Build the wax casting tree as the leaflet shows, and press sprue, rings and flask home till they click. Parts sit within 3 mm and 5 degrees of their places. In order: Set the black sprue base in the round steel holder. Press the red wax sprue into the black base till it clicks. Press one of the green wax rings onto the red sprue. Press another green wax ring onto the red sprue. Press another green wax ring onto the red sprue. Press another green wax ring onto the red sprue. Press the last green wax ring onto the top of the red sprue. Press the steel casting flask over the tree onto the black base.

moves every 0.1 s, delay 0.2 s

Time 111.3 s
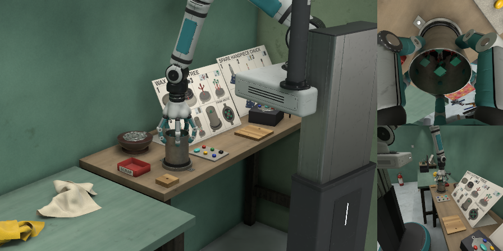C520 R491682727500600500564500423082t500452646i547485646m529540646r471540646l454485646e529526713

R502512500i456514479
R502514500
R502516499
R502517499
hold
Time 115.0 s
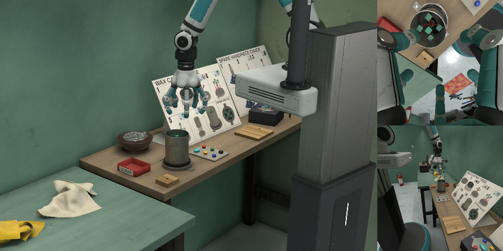C520 R499651721500600500564500423102t500441646i556482647m535548646r466547647l444482647e552503703

hold
hold
hold
hold
hold
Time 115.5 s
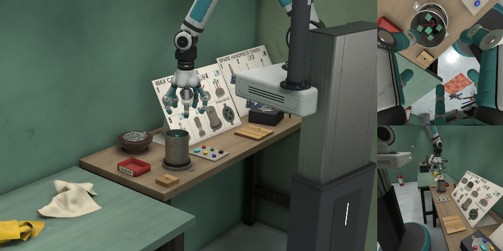C520 R499651721500600500564500423102t500441646i556482647m535548646r466547647l444482647e552503703

done
